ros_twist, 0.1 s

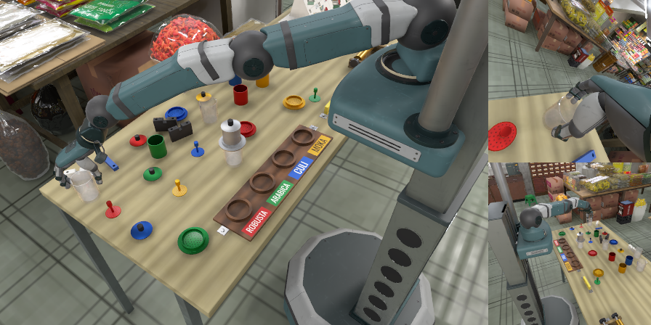R 607 573 63, 1 1 -100, 70 71 1, 64, tips 15 7 125, 24 87 126, 6 85 125. Base. Camera -166 754 775, 49 -50 -71, -74 -67 -5

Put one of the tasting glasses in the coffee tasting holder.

twist: {linear: {x: 0.000, y: 0.000, z: 0.000}, angular: {x: 0.00, y: 0.00, z: 0.00}}
gripper: {position: 0.057}
thumb: {thumb_x: 0.000, thumb_y: 0.016, thumb_z: 0.000}
index: {index_x: 0.000, index_y: -0.013, index_z: 0.000}
middle: {middle_x: 0.000, middle_y: -0.017, middle_z: 0.000}
cmd_vel: {linear: {x: 0.000, y: 0.000}, angular: {z: 0.00}}
